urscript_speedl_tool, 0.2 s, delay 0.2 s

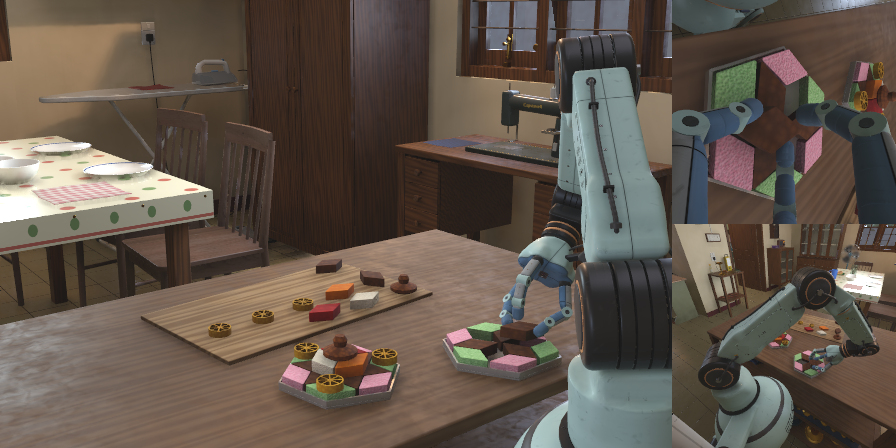R 292 492 1258, -48 66 -58, -88 -38 29, 37, tips 0 -29 146, 18 10 143, -25 16 147. Base. Camera 551, 0 25 97, 100 1 0

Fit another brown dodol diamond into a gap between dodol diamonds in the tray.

speedl(in_tool([0.000, -0.019, 0.010, 0.10, -0.35, 0.02]), a=5)
rq_move(215)
set_thumb([0.000, 0.000, 0.000])
set_index([0.000, 0.000, 0.000])
set_middle([0.000, 0.000, 0.000])
set_base([0.000, 0.000, 0.00])
